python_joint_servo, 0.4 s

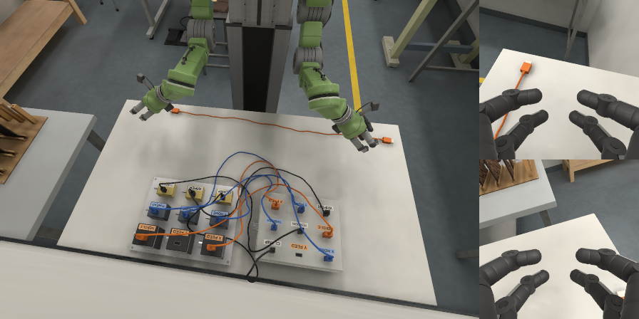R joints -2 -49 88 68 76 136 -49, 370 -376 941, -8 -76 -64, -97 22 -14, 36, tips 18 -26 131, 18 26 131, -18 21 146, -18 -21 147. L joints 4 -28 56 90 82 129 -60, 409 412 939, 4 77 -64, 98 9 16, 36, tips 18 26 130, 18 -26 131, -18 -21 146, -18 21 146. Torso joints 681. Base. Camera 865 65 1580, -46 -9 -89, -14 99 -3
right.servo_j([-0.043, -0.855, 1.536, 1.182, 1.327, 2.381, -0.851])
right.gripper.move(0.036)
right.move_thumb(0.018, -0.026, 0.131)
right.move_index(0.018, 0.026, 0.131)
right.move_middle(-0.018, 0.021, 0.146)
right.move_ring(-0.018, -0.021, 0.147)
left.servo_j([0.069, -0.483, 0.984, 1.565, 1.431, 2.260, -1.055])
left.gripper.move(0.036)
left.move_thumb(0.018, 0.026, 0.130)
left.move_index(0.018, -0.026, 0.131)
left.move_middle(-0.018, -0.021, 0.146)
left.move_ring(-0.018, 0.021, 0.146)
torso.move(0.681)
base.move(0.000, 0.000, 0.000)

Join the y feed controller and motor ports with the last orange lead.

right.servo_j([-0.027, -1.093, 1.366, 1.404, 1.369, 2.109, -0.758])
right.move_middle(-0.018, 0.022, 0.146)
right.move_ring(-0.018, -0.022, 0.146)
left.servo_j([0.038, -0.709, 0.845, 1.747, 1.470, 1.975, -0.961])
left.move_thumb(0.018, 0.026, 0.131)
left.move_ring(-0.018, 0.022, 0.146)
